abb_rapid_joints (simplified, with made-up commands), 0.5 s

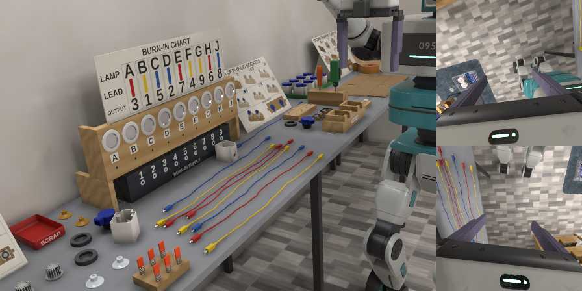R joints 136 9 -107 70 135 -98 58, 438 -26 1173, 0 0 -100, 0 100 0, 128. L joints 6 136 37 110 -30 103 -138, 261 264 1216, 0 0 -100, 0 -100 0, 128. Torso joints 333. Base. Camera 1420 514 1393, -60 -72 -35, -73 67 -11
T_ROB_R: MoveAbsJ [135.6,8.6,-107.2,70.2,134.9,-98.1,57.9], v10, fine, tool0;
T_ROB_R: g_MoveTo 128.0;
T_ROB_L: MoveAbsJ [6.4,136.0,36.9,110.2,-29.9,103.0,-138.5], v10, fine, tool0;
T_ROB_L: g_MoveTo 128.0;
Set_torso [333.4];
Set_base [0.0,0.0,0.0];

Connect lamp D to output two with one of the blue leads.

T_ROB_R: MoveAbsJ [135.5,8.5,-107.2,69.9,134.9,-98.2,57.7], v300, fine, tool0;
T_ROB_L: MoveAbsJ [6.2,136.1,36.9,110.1,-29.9,103.0,-138.6], v300, fine, tool0;
Set_base [106.0,0.0,0.1];
